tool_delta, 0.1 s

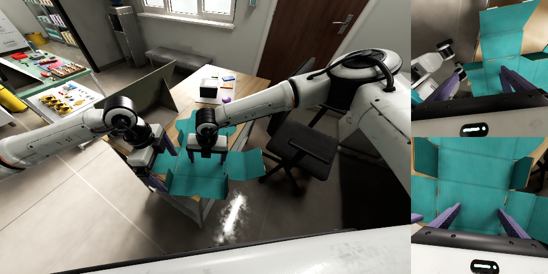R 7 512 301, 1 99 12, 100 0 -9, 112. L -132 449 227, 21 98 -2, 11 0 99, 128. Base. Head -7 50. Camera 1332, 0 76 65, 100 0 0

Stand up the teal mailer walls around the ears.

R499500507 L505500522500500498500 B500500500
